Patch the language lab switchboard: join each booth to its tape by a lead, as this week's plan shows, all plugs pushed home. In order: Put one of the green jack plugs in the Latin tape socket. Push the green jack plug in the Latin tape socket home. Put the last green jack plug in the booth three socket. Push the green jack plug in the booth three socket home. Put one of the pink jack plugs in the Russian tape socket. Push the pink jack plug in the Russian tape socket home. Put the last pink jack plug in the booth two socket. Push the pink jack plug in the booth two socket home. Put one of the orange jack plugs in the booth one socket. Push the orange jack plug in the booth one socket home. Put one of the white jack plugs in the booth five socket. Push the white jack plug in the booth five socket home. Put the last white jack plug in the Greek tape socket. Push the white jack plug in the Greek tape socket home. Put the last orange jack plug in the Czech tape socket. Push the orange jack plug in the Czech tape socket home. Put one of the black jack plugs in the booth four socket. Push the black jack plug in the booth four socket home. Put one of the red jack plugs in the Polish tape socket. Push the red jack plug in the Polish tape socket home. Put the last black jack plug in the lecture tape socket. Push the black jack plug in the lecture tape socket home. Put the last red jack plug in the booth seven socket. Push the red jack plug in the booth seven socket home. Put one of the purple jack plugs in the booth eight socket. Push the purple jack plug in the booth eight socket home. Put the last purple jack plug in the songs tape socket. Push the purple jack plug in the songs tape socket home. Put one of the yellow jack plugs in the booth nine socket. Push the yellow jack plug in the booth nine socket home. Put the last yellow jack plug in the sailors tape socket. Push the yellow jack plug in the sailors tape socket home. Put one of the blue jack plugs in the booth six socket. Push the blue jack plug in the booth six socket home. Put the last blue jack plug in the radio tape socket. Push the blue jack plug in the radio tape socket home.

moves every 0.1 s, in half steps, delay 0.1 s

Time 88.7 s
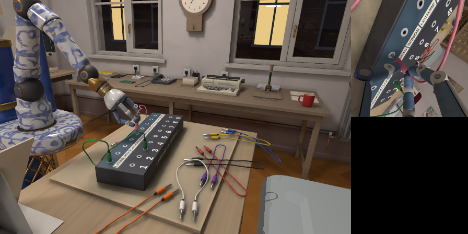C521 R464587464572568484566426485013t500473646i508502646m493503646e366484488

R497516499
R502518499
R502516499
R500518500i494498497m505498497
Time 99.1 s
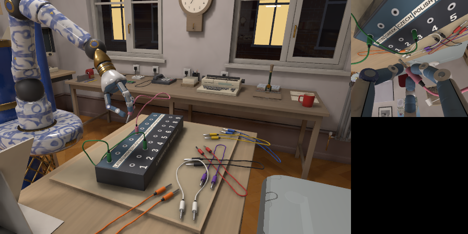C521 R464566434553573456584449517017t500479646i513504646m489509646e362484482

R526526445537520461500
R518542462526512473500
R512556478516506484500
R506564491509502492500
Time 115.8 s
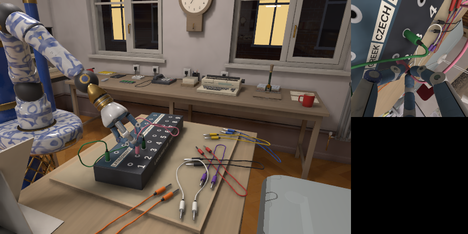C521 R471588421563573476568432474008t500483649i508505648m492504647e368496455

hold
hold
hold
hold
R510510493
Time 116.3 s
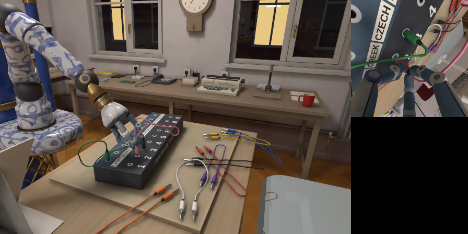C521 R471588421563573476569432474008t500481649i508504648m493504647e367496455

R513516494
R513522494
R512524492t500497497m504497496
R512526492t500495496m505495494
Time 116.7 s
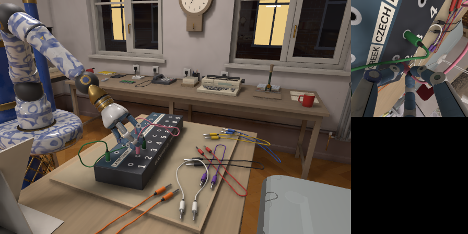C521 R472590421564573475568431474009t500481648i507506648m493506647e370496456

R512528492t500490496m507493493
R507530493t500494496m511489491
R504526492t500500498m514488490
R499516496t500507501m513491493
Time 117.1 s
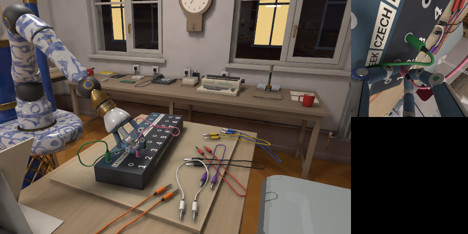C521 R473593420565572475567431474010t500474642i502504644m492503644e374496459

hold
Rm505499500
R503516493m509497499
Rm512494497
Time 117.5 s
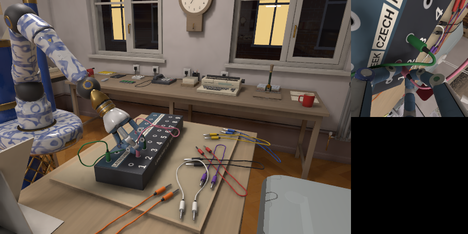C521 R473593420565572475567431474010t500477645i502506645m492505646e375496460

Rm513492495
Rm510493494
Rm507496495
hold
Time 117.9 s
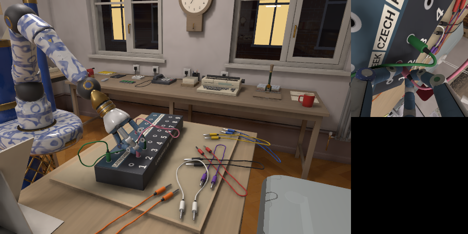C521 R473593420565572475568431474011t500478645i501508645m490506649e375496460

R503508493t500503502i508500500m493504498
R498498494t500500503i522507501m491505498
R497486495i524507501
R499484496i521504501
R499490498i505500501
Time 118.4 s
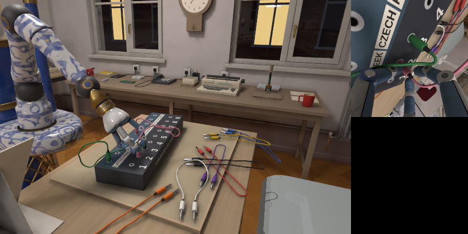C521 R472592420564573475568431474026t500477648i517512646m483510646e372496458

R495492503i497498500
R486486504i494498500
R474472508t500501499
R466460513t500500499
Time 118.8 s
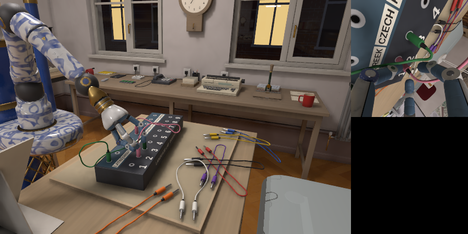C521 R471590420564573475568431474030t500478648i521512646m481511647e369495457

R461458517
R466462513
R480478506
R494494502
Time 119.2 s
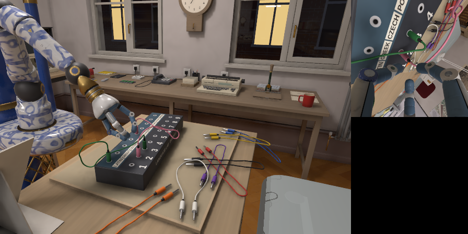C521 R463580424564572475568431474028t500478647i519511646m481511647e357491459

hold
hold
hold
hold
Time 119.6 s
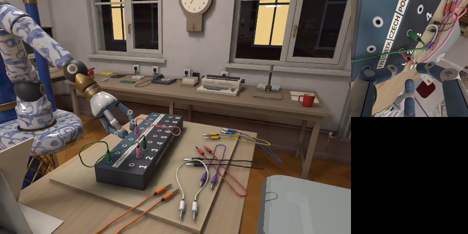C521 R462580424564573475568431474028t500478647i519511646m481511647e356491459

R507484496t500502500i498499500m501499500
R514464488t500504498i496498498m505497498
R521446481t500501500i499499500m501499500
R528434477
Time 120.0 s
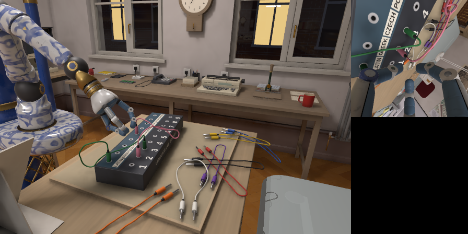C521 R465575422564573475568431474023t500480646i517510645m483510646e354493455

R526440481t500499501
R517456486
R510478493
R503492498
